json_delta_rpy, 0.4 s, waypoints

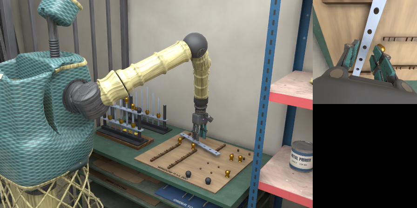R 787 -274 75, 0 0 -100, -97 23 0, 41. Base. Camera -709 -1331 915, 69 65 -33, 69 -73 0

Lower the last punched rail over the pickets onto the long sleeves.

{"arm": {"position": {"x": 0.3, "y": -0.3, "z": -33.4}}}
